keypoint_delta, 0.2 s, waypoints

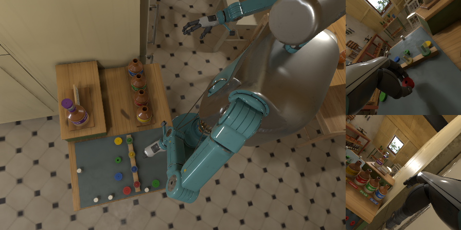R 241 883 721, -47 88 -11, -86 -48 -19, 96, tips 15 -12 123, 21 106 124, 4 106 125. L 55 1125 155, 0 100 0, 84 0 55, 23, tips 15 -27 124, 24 -66 126, 7 -65 125. Base. Camera 1194, 14 94 30, 99 -15 0

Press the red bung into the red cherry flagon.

R500500500t500500500i500500500m500500500 L539477535489500490511500510t502476492i498514495m499511495 B500500500
